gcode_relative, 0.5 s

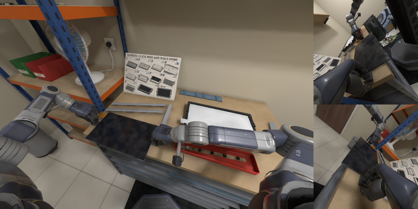R 373 -19 17, 15 10 -98, 46 88 15, 14, tips 14 33 124, 23 62 125, 6 62 126, -10 40 66, -22 39 60. L 518 366 19, 5 -18 -98, 22 96 -16, 15, tips 15 -32 124, 23 -62 125, 6 -62 126, -10 -40 66, -22 -39 59. Base. Camera 116 -2 515, 73 -2 -68, -3 -100 0

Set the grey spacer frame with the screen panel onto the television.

T1 G91 G1 X0.0 Y0.0 Z0.0 A0.0 B0.0 C0.0 S2.8
T1 M100 (thumb) -0.8 6.2 -0.2
T1 M100 (index) 0.0 -8.5 0.1
T1 M100 (middle) 0.0 -7.7 -0.7
T2 G91 G1 X-0.1 Y0.1 Z-0.3 A0.0 B0.0 C0.0 S0.8
T2 M100 (thumb) 0.0 -8.2 0.1
T2 M100 (index) 0.7 6.9 -0.6
T2 M100 (middle) -0.1 10.1 0.8
